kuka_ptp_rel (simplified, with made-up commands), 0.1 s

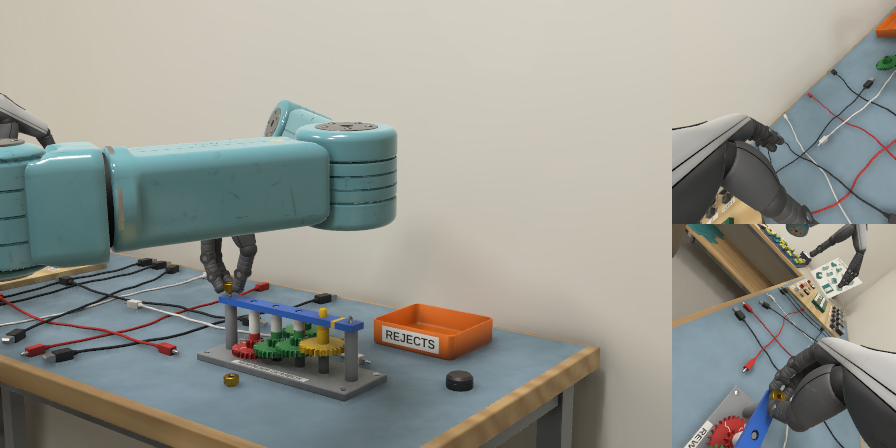R joints 103 29 -88 85 114 -64 -40, 533 -47 99, 0 0 -100, -2 100 0, 7, tips 16 35 123, 25 58 125, 6 57 125. L joints 79 63 -33 129 72 -105 51, 460 292 206, 0 0 -100, -100 0 0, 96, tips 15 12 123, 21 -106 124, 4 -106 125. Torso joints 223. Base. Camera -269 -860 375, 77 61 -17, 62 -78 -1

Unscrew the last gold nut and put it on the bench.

R: PTP_REL {A1 -0.39, A2 -5.10, A3 1.46, A4 -8.67, A5 2.07, A6 -9.44, A7 -12.82}
R: GRIP(0.0)
L: PTP_REL {A1 -0.05, A2 0.06, A3 0.03, A4 -0.01, A5 0.01, A6 0.06, A7 -0.04}
